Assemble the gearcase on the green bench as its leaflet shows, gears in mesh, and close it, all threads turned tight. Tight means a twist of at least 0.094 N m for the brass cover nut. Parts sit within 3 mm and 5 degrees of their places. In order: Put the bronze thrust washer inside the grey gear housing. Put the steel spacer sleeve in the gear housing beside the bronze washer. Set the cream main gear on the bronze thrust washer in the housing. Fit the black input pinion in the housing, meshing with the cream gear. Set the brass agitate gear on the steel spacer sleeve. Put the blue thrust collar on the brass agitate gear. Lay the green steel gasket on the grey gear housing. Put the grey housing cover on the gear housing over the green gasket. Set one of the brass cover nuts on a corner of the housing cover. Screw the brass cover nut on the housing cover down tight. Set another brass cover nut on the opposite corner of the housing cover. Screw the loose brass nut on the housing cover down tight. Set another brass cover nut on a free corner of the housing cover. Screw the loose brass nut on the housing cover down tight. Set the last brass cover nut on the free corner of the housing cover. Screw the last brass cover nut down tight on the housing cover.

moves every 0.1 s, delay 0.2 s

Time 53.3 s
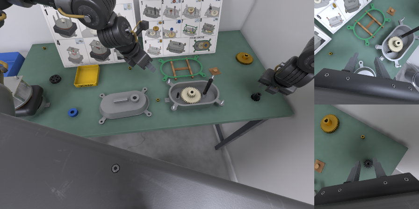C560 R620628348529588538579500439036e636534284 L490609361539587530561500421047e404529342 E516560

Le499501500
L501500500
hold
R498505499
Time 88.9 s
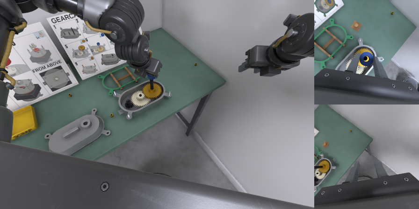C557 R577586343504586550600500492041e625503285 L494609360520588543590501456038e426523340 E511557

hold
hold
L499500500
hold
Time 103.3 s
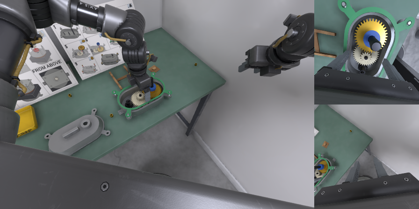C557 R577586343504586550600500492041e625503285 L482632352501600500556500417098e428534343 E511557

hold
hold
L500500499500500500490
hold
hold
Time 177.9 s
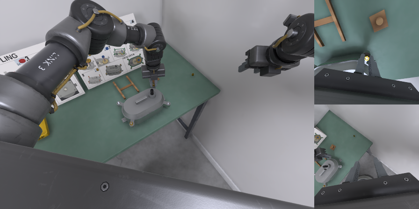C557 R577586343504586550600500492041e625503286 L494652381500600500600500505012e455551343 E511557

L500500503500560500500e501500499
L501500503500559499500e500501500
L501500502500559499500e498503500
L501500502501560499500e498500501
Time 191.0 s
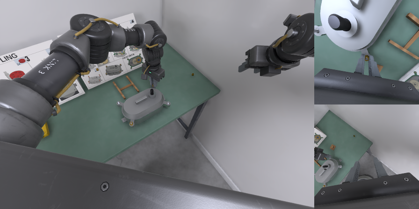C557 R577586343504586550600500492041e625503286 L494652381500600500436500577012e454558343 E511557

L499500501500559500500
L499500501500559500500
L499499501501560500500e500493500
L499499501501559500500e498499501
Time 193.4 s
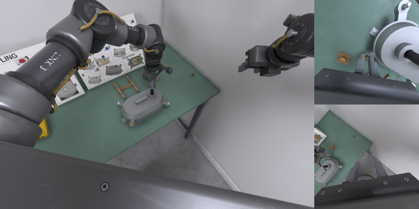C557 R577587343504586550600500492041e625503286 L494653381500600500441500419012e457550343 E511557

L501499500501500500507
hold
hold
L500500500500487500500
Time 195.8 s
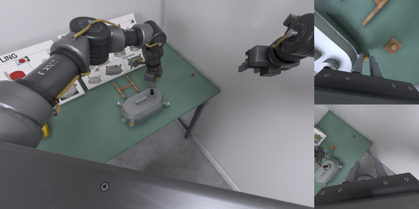C557 R577587343504586550600500492041e625503285 L494652381500600500527500596019e453560343 E511557

L500499500499440500500e501502499
L499500500499440500500e500500499
L500500500500441500500e502498501
L500500499500441500500e498500500
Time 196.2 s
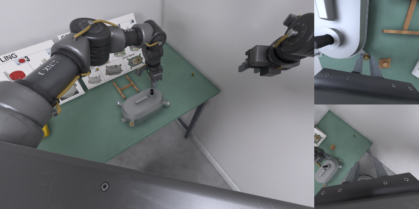C557 R577586343504586550600500492041e625503285 L494652381500600500449500586019e453561342 E511557

L500500499500440500500e500499501
L499500500500453500500
L500500500500474500500
L500500500500491500500
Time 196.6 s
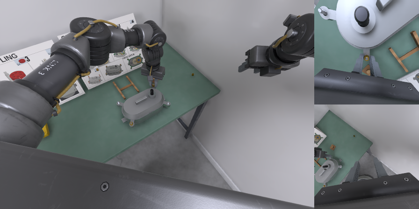C557 R577587343504586550600500492041e625503286 L494652381500600500403500524019e453561342 E511557

hold
hold
L500500499500501500481
hold
L499500500
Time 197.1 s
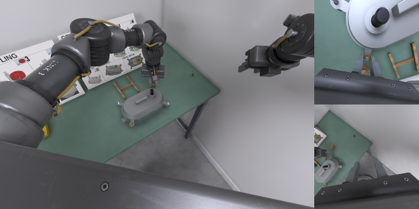C557 R577587343504586550600500492041e625503286 L494652381500600500400500510019e453561342 E511557

hold
hold
hold
L500500500500503500500
L500500500500522500500
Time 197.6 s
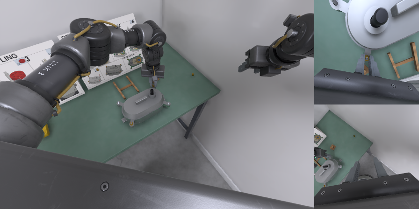C557 R577587343504586550600500492041e625503286 L494652381500600500401500510012e453561342 E511557

L500500500500543500500
L500500500500556500500
L500500500500558500500e504485501
L500500500500558500500
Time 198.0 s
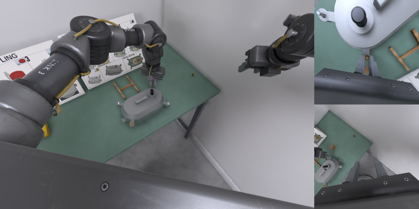C557 R577587343504586550600500492041e625503286 L494652381500600500411500546012e454560343 E511557

L499500500500558500500
L499500501500559500500
L499499501500558500500
L499499501501559500500e501494501
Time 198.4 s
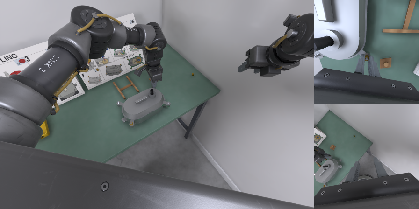C557 R577587343504586550600500492041e625503286 L494652381500600499479501598012e455554343 E511557

L499499501501559500500e499498501
L499499501501558500500e498500501
L499499501500558500500e500499499
L499499502500558500500e501500500
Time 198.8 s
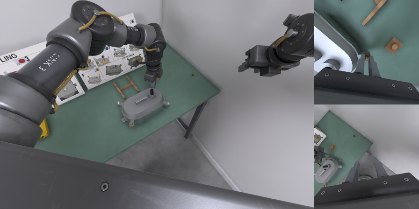C557 R577586343504586550600500492041e625503285 L494652381500600500547500588012e456552343 E511557

L499499502500558500500e500502500
L500499502501559500500
L500499502501559499500e498498501
L500499502500558499500e498499499
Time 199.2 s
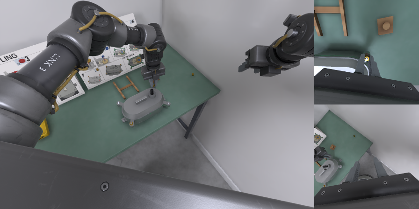C557 R577586343504586550600500492041e625503286 L494652381499600500596501529012e456552343 E511557

L500499502500558499500e497502500
L500499502501559500500e498501500
L500499502501559500500
L500499502501558499500e499498501
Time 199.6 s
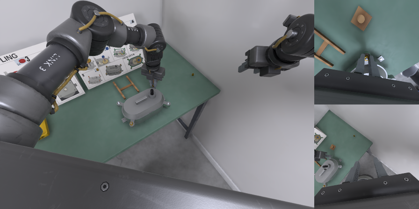C557 R577587343504586550600500492041e625503286 L494653381500600500583500444012e456552343 E511557

L500499502500557499500e499500501
L501499502500551499500e498502500
L501499501500546500500
L501499501501541500500e500499500
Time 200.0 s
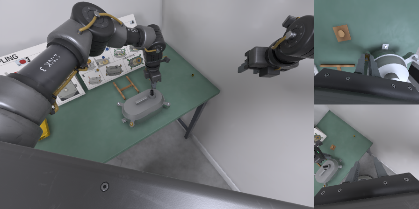C557 R577587343504586550600500492041e625503286 L494653381500600499529499404012e456552343 E511557

L500499501501540500500
L499499501500540499500e497500501
L499499501500538500500
L500499501500525500500
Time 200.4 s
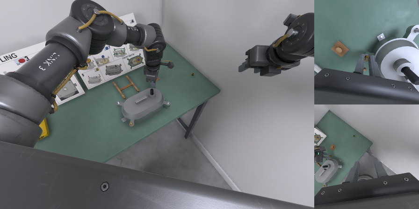C557 R577586343504586550600500492041e625503285 L494652381500600500474500403014e456551343 E511557

hold
hold
hold
L500499501500500500510
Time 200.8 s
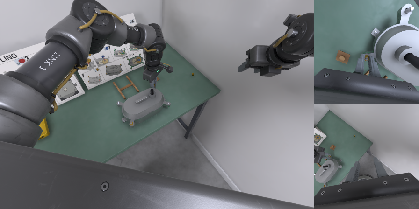C557 R577586343504586550600500492041e625503285 L494652381500600500448500415013e456551343 E511557

L500499501500500500506
hold
hold
hold
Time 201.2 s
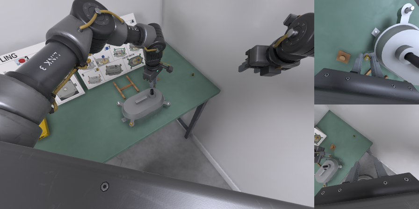C557 R577586343504586550600500492041e625503285 L494652381500600500447500415021e456550343 E511557

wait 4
L497489501
L495476503
L496460503
L498453500
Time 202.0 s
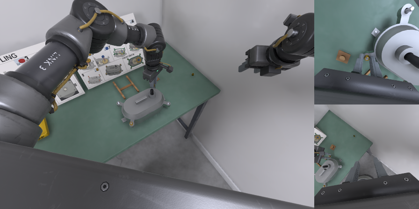C557 R577586343504586550600500492041e625503285 L493650382500600500448500415019e455547343 E511557

L502447498
L505449497500500500500
L505466497
L502486498
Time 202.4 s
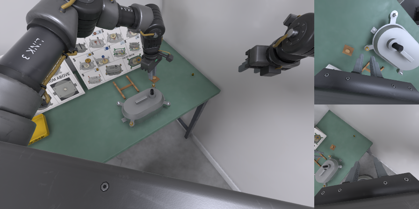C557 R577586343504586550600500492041e625503285 L493634382500600500448500415019e452537343 E511557

hold
hold
hold
hold
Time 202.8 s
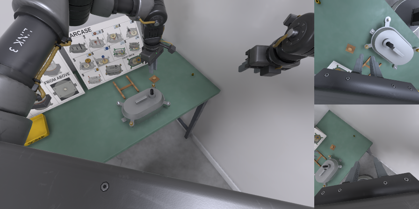C557 R577586343504586550600500492041e625503286 L494625381500600500448500415019e452531342 E511557

hold
L500500499
hold
hold
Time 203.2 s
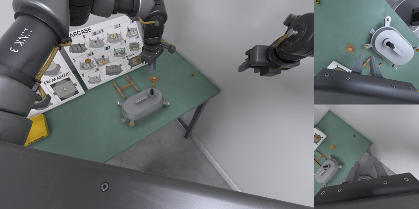C557 R577586343504586550600500492041e625503285 L494625381500600500448500415019e452531342 E511557

hold
hold
hold
B500500506
B500500516
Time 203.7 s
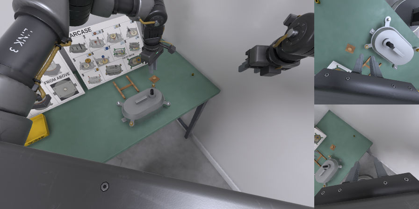C557 R577586343504586550600500492041e625503285 L494625381500600500448500415019e452531342 E511557

B500500528
R497500501 L497500500 B500500539
B500500550
B500500560
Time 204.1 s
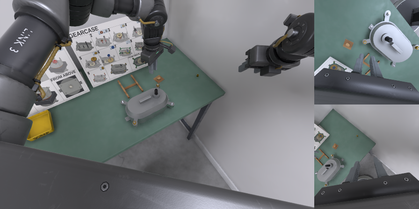C557 R576586343504586550600500492041e625503284 L494625381500600500448500415019e453531343 E511557

R498499500 L498500500 B500500567
B500500573
R498499500 B500500577
B500500581
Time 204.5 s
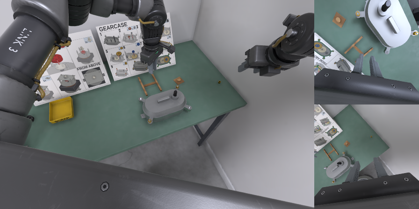C557 R576587343504587550600500492041e626503282 L493625381500600500448500415019e454531343 E511557

B500500582
B500500582
B500500580
B500500575
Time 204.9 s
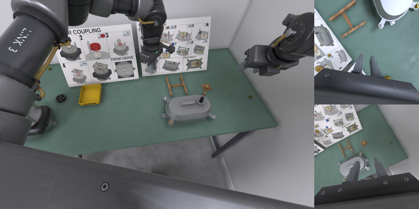C557 R576586343504587550600500492041e625503286 L493625381500600500448500415019e451531342 E511557

R501500499 B500500570
B500500563
B500500555
B500500544
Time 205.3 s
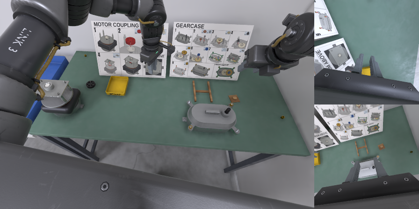C557 R576586343504587550600500492041e625503286 L494625381500600500448500415019e451531342 E511557

B500500533
R502500499 L502500499 B500500522
B500500511
R503500498 L503500500 B507500502
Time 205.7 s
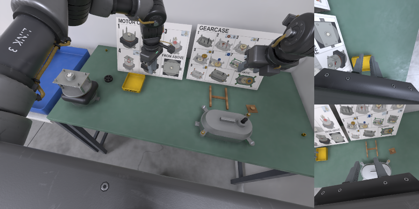C557 R576586343504587550600500492041e625503285 L494625381500600500448500415019e453531342 E511557

L502499500 B520500499
B535500499
B545500500
B550500500
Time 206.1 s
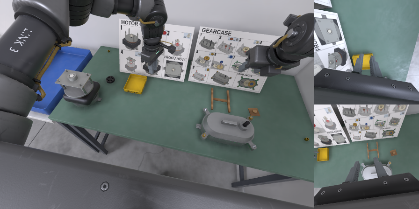C557 R577586344504586551600500492041e625503286 L494624382500600501448501415019e452531343 E511557

B548500500
B539500500
B523500500
B508500497
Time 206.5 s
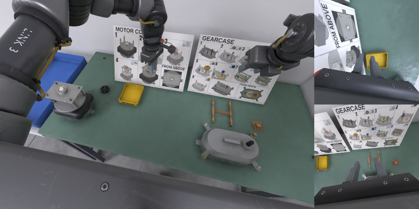C557 R577587343504587550600500492041e625503281 L494626380500600499448499415019e451531338 E511557

B500500486
B499500470
L502498496 B499500454
R504502502 L505502502 B500500441
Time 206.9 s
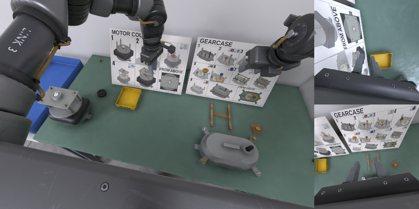C557 R577586342504587550600500492041e625503286 L494625381500600500448500415019e450530341 E511557

R505504505 B500500432
B501500427
B500500428
R499497495 B500500433
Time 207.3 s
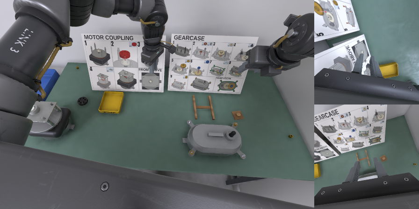C557 R577587343504587550600500492041e623503287 L494626381500600499448500415019e449531339 E511557

B499500441
B500500453
B500500469
R498500502 B500500486
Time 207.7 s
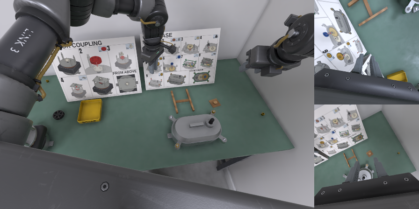C557 R577586343504586550600500492041e624503288 L494625381500600500448500415019e450531342 E511557

R496499501 L496500500
L496499499
hold
hold
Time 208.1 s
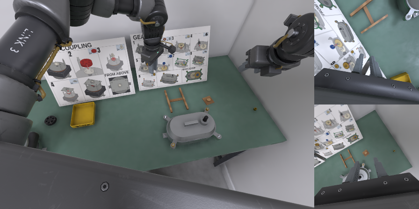C557 R576586343504586550600500492041e625503285 L494625381500600500448500415019e452531342 E511557

hold
R516517503496497500500
R529532505493494500500
R539543506490493501500
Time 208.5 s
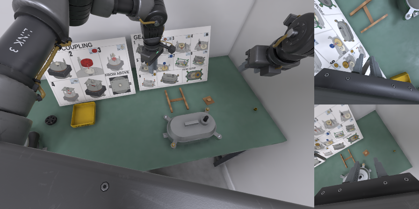C557 R577587343504587550600500492041e625503285 L494625381500600500448500415019e451531342 E511557

R541543507491492501495
R540543507491492500500e519531494
R539543506491492499492e513526497
R537542506491492499500e507522501
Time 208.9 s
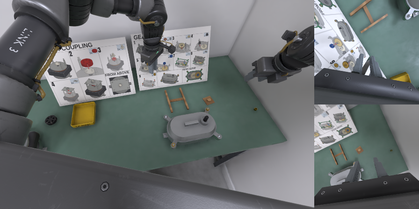C557 R591603346499592539600500503036e635516283 L494625381500600500448500415019e451531342 E511557

R537542506490493499497e504524505 L498500500
R538543506490493499500
R538544506491492499496e500530510
R538544506491492498500e497530512
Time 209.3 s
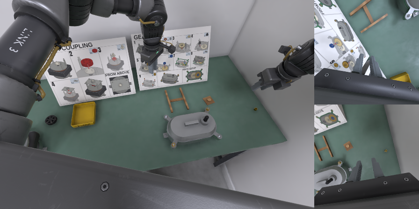C557 R606619349497597526599500513030e639526283 L494625381500600500448500415019e452531342 E511557

R537544506491492498500e492532517
R536544506491492497500e489533519
R534545505491492497500e484535523
R532547505491493497500e476540524
